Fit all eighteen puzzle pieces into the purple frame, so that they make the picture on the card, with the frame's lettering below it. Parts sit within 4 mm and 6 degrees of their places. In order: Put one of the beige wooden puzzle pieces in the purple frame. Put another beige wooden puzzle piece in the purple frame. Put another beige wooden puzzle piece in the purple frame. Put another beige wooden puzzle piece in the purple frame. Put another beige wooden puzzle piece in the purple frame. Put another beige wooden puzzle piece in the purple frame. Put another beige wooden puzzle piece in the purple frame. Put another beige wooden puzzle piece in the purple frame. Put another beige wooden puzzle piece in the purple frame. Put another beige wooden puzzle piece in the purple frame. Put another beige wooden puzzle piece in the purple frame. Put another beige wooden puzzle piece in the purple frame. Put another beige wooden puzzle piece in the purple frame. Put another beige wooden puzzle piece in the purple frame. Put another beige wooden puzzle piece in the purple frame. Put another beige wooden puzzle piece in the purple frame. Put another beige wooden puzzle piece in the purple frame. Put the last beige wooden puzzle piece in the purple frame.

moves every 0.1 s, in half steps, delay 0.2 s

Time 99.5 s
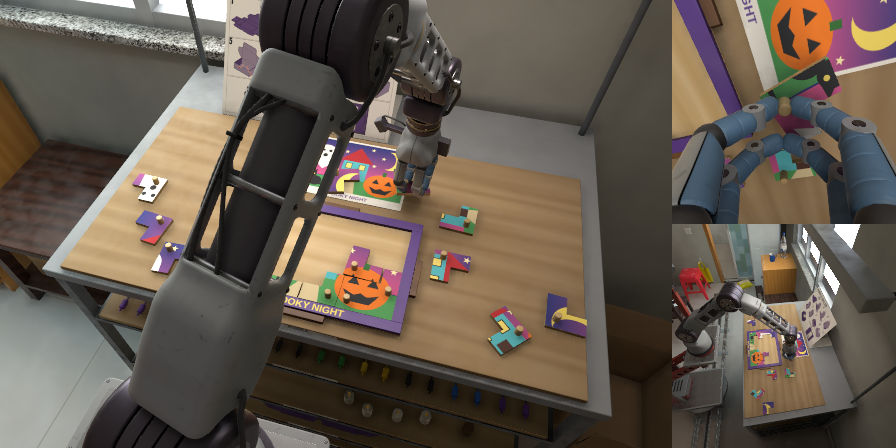C551 R534678417500600500541499591006t519490646i518512646m482505644r482493644e497556351

R398498434498436501500
R394500432498434501500
R392500433500434500500
R392500433500434500500
R392500433498434501500
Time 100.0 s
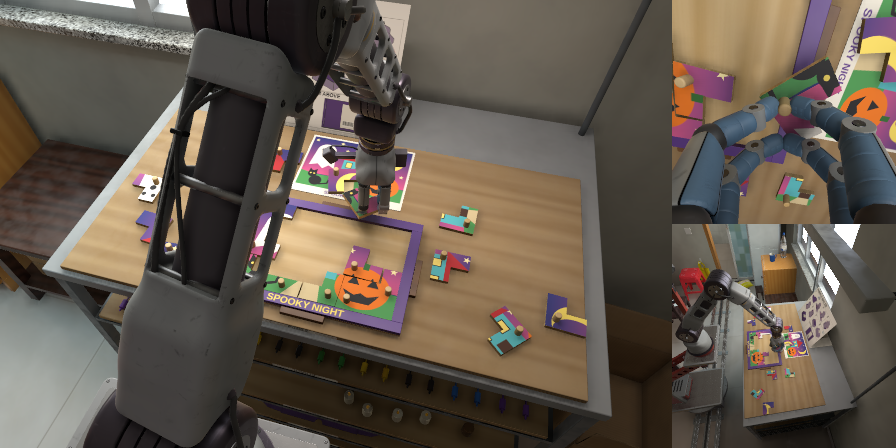C551 R510677402500600500490500600006t519490646i518512646m482505644r482493644e484544342

R391504432498436501500
R399508438498440501500
R414510447500450500500
R437514462500464500500
R458516475498476501500
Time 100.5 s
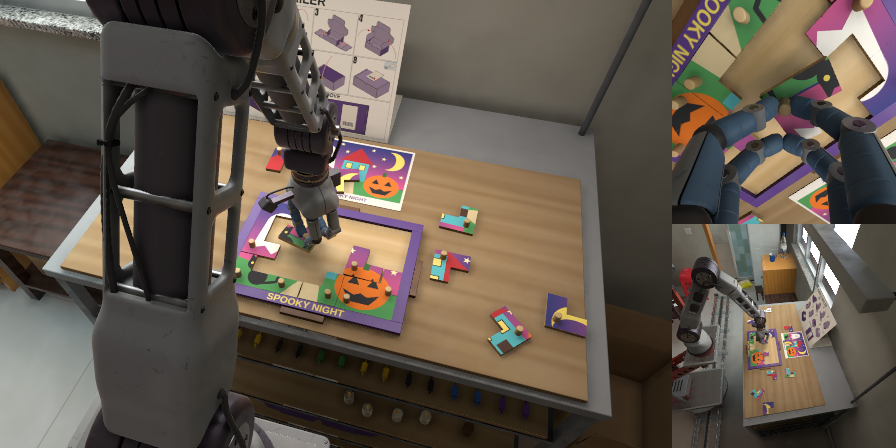C551 R484678385500600500440500580006t519490646i518512646m482505644r482493644e471536335

R478514487498486501500
hold
hold
hold
hold
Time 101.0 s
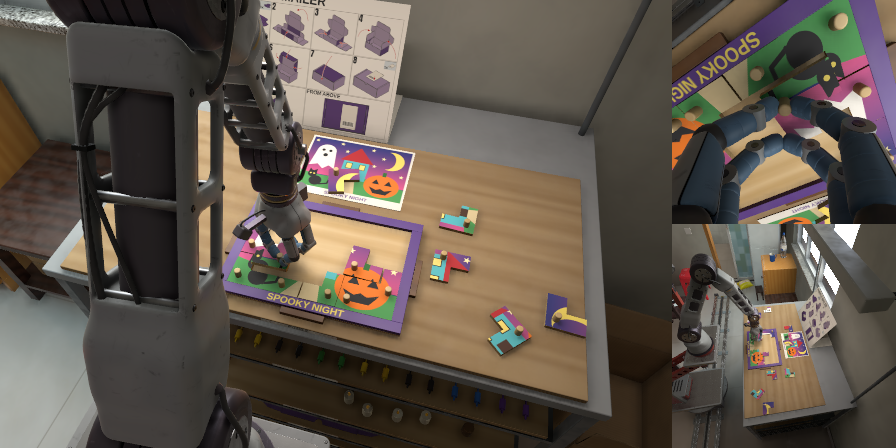C551 R476681380500600500428500570006t519490646i518512646m482505644r482493644e469536335

R497510500507500496500
R494518499515500493500
R493520498515500493500
R494516499510500497500
R497514500
